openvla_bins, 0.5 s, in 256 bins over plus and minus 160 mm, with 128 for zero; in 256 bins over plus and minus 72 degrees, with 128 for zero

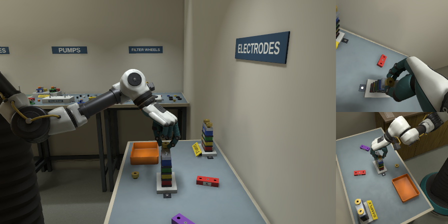R -7 102 765, 0 97 25, 94 8 -32, 18, tips 16 28 124, 24 62 126, 7 62 124, -10 40 59, -21 39 54. Base. Camera 432, 0 -97 -26

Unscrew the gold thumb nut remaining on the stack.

127 128 128 128 39 104 9 128 128 128 128 128 128 128 128 128 128 129 127 128 129 127 128 128 128
